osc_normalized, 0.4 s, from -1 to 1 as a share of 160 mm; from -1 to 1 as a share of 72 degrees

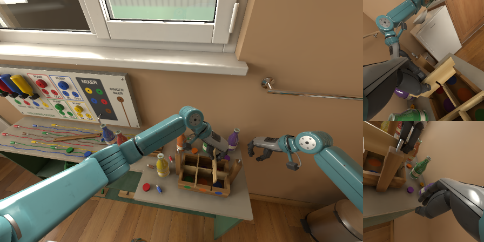R 499 -262 113, 0 0 -100, 70 72 0, 14, tips 15 32 125, 21 61 126, 4 62 126. L 447 -83 144, -1 -4 -100, 4 100 -4, 2, tips 15 -37 125, 21 -54 126, 4 -53 126. Base. Camera 127 12 639, 72 10 -69, 14 -99 0

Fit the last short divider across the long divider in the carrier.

[0.000, 0.000, 0.000, 0.000, 0.000, 0.000, 0.70, 0.000, 0.000, 0.000, 0.000, 0.000, 0.000, 0.000, 0.000, 0.000, 0.000, -0.003, -0.003, 0.009, 0.007, -0.029, 1.00, 0.000, 0.000, 0.000, 0.000, 0.000, 0.000, 0.000, 0.000, 0.000, 0.000, 0.000, 0.000]
